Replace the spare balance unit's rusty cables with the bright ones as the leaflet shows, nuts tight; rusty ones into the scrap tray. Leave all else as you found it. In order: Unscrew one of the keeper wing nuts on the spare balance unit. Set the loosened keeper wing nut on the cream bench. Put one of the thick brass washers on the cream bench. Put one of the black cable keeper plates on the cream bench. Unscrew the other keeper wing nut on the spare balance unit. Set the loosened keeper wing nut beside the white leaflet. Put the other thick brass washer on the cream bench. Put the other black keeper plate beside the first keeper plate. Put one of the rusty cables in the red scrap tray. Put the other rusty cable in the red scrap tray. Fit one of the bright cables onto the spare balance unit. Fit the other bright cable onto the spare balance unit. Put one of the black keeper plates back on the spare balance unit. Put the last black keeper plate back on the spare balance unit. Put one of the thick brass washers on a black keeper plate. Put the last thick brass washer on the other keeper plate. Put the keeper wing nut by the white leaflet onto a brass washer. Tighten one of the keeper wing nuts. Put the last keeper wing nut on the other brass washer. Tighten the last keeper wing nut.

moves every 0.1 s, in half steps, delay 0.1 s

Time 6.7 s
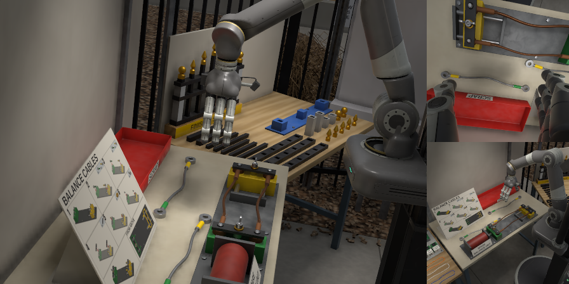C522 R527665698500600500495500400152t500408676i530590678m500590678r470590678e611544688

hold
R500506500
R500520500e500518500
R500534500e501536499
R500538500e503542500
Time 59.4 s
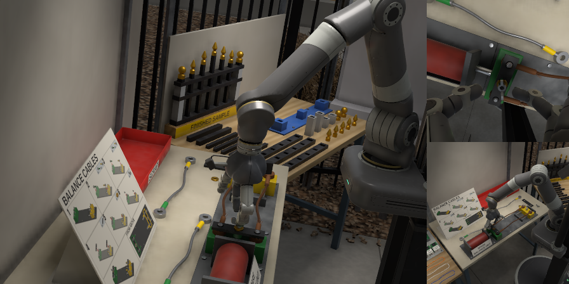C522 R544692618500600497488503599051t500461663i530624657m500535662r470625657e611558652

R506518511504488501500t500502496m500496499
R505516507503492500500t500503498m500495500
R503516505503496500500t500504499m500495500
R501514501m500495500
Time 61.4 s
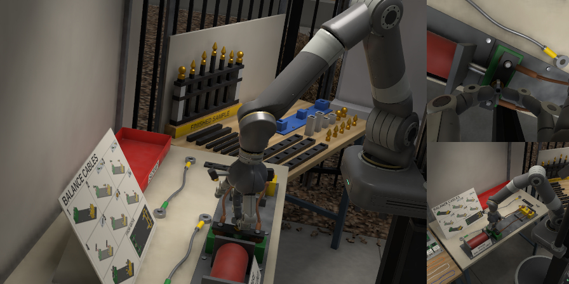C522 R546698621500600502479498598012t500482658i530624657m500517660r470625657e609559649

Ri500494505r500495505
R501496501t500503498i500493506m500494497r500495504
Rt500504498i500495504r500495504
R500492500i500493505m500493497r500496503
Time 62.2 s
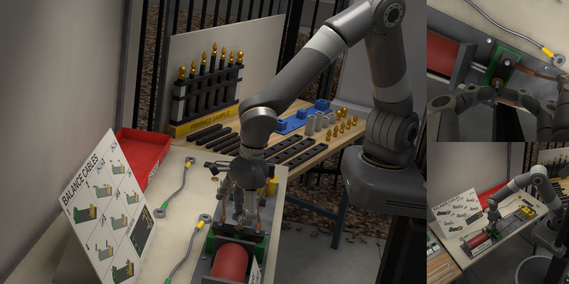C522 R546695621500600501479498598010t500481658i530611667m500515660r470610669e611558651

R500486500m500489495r500502498
Rt500508495i500495502m500488494r500502499
Ri500494503r500501499
Ri500493504r500502499
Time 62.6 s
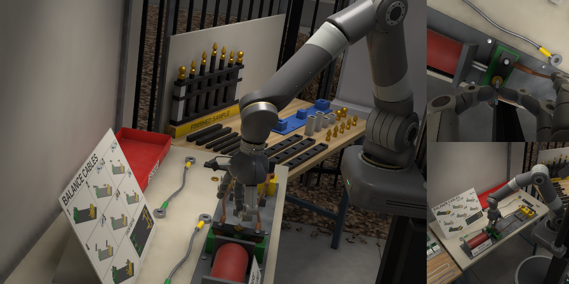C522 R546692621500600501479499598010t500481658i530604672m500515660r470607671e612557652

Ri500493504
R499500501
R483504504501504501500
R462510507503510500500
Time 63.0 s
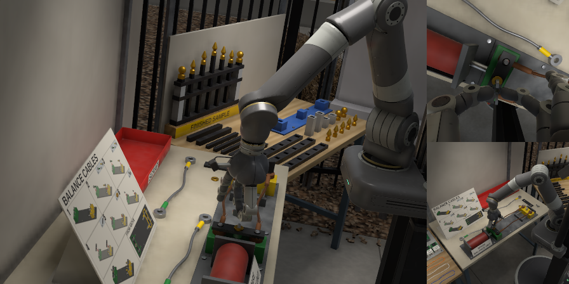C522 R545692621500600502479498598010t500481658i530596676m500515660r470607671e612557652

R438516509503514500500
R423522512503518500500
R406526516503522500500
R393528518504524501500
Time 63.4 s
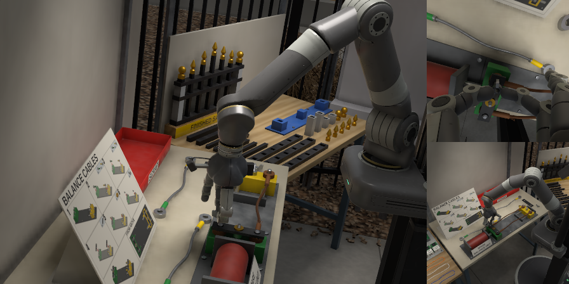C522 R533696623500600504489496599010t500481658i530596676m500515660r470607671e604563647

R388534521504526501500
R393540518503524503500
R414554515503520503500
R441566509503514503500
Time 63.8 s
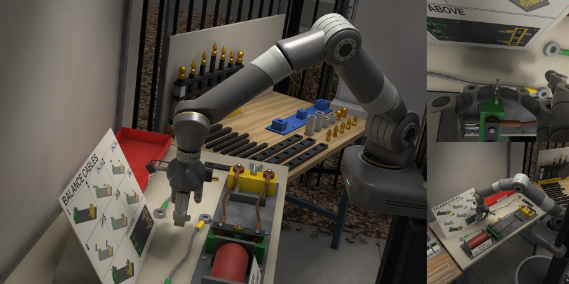C522 R506705627502600508510492599010t500481658i530596676m500515660r470607671e587579641

R469564505
R489554501500502503500
R499536499
R500520500
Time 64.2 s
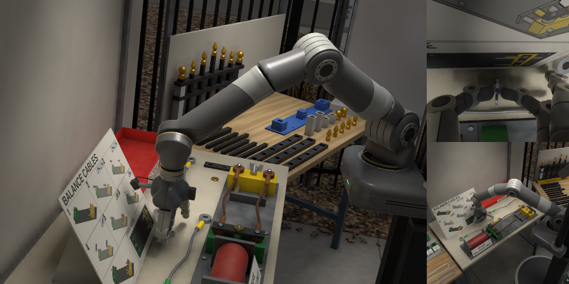C522 R500718628502600509515491598010t500481658i530596676m500515660r470607671e578591638

R501508501499500501500
hold
hold
hold
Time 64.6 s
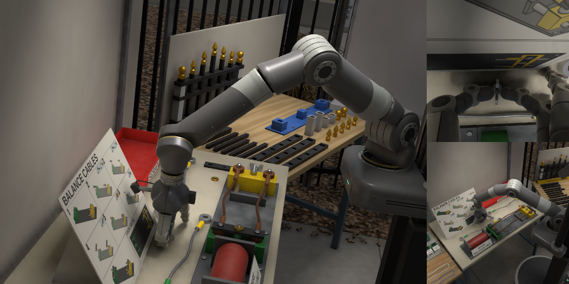C522 R500720628501600509515491598010t500481658i530596676m500515660r470607671e577592638

R500500500t500506497m500491496r500501500
Rt500502499m500497499
Rt500499500m500501500
Rt500498500m500502500r500500501
R500500500t500496500m500504500r500500501
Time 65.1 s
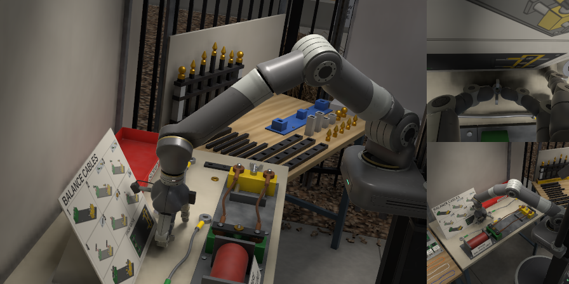C522 R500720628501600509515491598010t500481658i530596676m500515660r470607670e577592638

Rt500493500i500505497m500507500r500503498
Rt500486501i500516491m500514500r500510493
Rt500488500i500522486m500514500r500512491
Ri500518488r500510492
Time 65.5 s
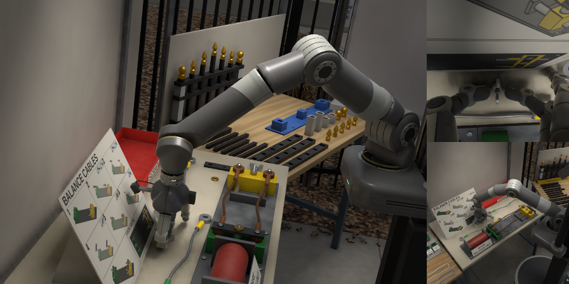C522 R500720628501600509515491598029t500472659i530605671m500525660r470613667e577592638

Ri500515489r500509493
Ri500509493r500507494
Ri500506495
hold
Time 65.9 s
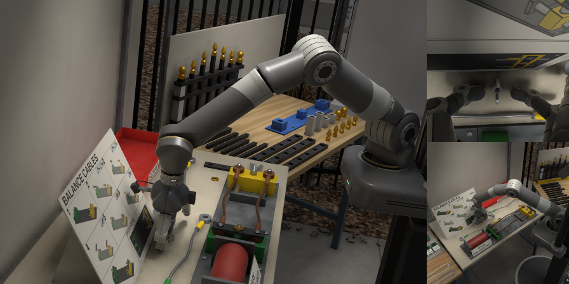C522 R500720628501600509515491598042t500466658i530623659m500532661r470623658e577592638

hold
Ri500501499
hold
R500496500
R500482500
R503464500
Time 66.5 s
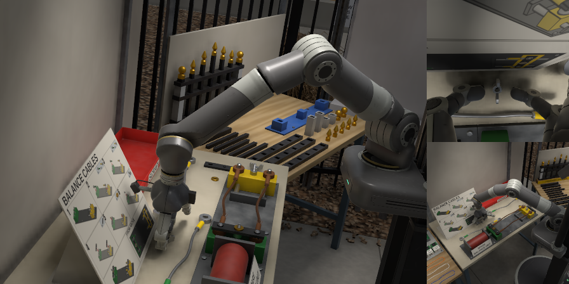C522 R500719628501600509515491598043t500466658i530625657m500532661r470624657e577592638

R511446499500496500500
R525436496500492500500
R556440491500482500500
R586450485499472499500
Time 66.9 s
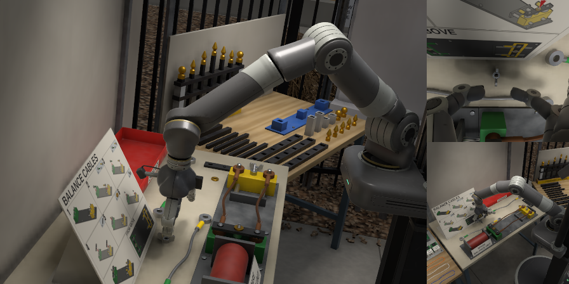C522 R503709628500600508512492599043t500466658i530625657m500532661r470624657e582584639

R601458483499468499500
R605464484499466499500
R600466484499466499500
R591468485500470497500
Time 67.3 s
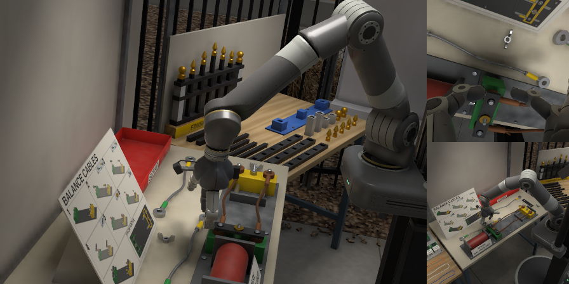C522 R527698624498600506485494599043t500466658i530625657m500532661r470624657e598568644

R579474487500476497500
R562480491500480497500
R544486493500484497500
R528492495500490497500
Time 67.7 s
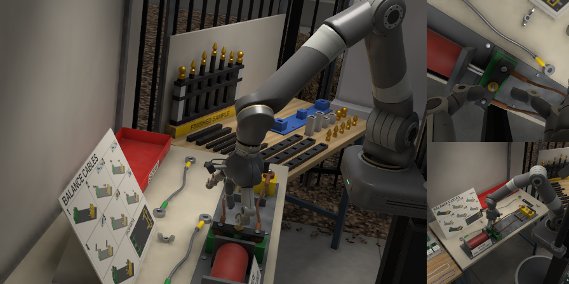C522 R542693621497600505468494595043t500466658i530625657m500532661r470624657e611559649

R514496496
R504498498
hold
hold
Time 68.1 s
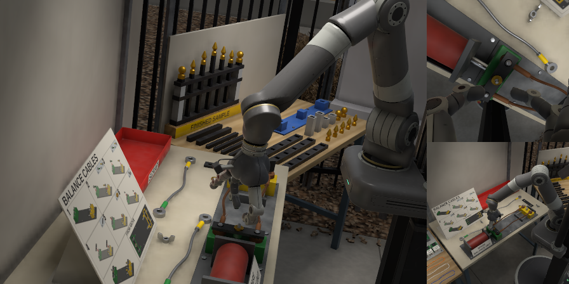C522 R546692621498600505464495593043t500466658i530625657m500532661r470624657e613557651

R500512500t500506500m500494500
R500526500
R500534500
R499536501t500504500m500494500
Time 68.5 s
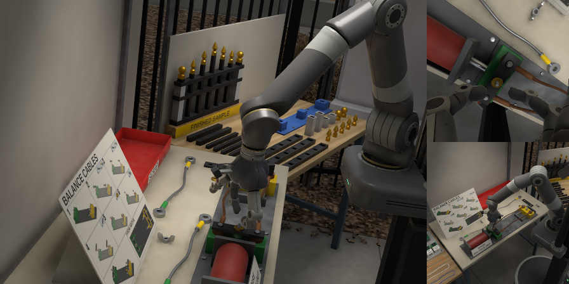C522 R546696621498600505464495593034t500470658i530625657m500527660r470624657e612558650

R500530503m500494500
R500522500t500503500
R500514500t500503499m500494499
R500506500t500504499m500494499
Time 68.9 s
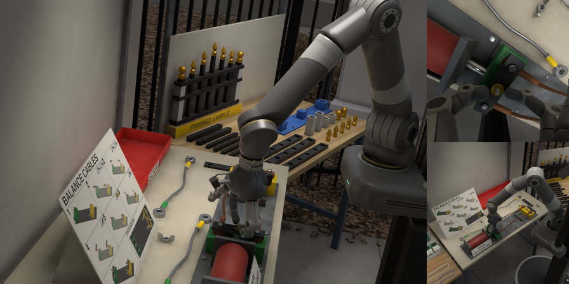C522 R545701621498600505464495593026t500473658i530625657m500522660r470624657e608561647

Rm500495500
Rt500504500m500495500
Rt500504500m500501500
Rt500504500
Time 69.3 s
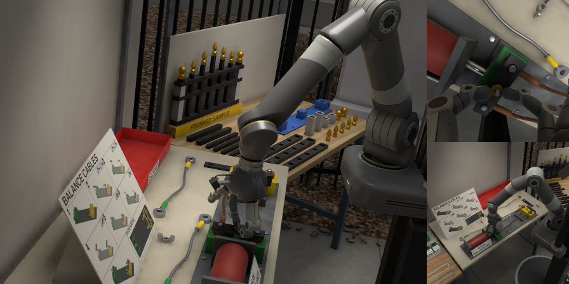C522 R545702621498600505464495593017t500477658i530625657m500517660r470624657e608561647

Rt500501499i500499501m500496498
R500500500t500501498i500495504m500493497r500496503
R500498500i500493506r500495505
Rt500502499i500492506m500493498r500493506
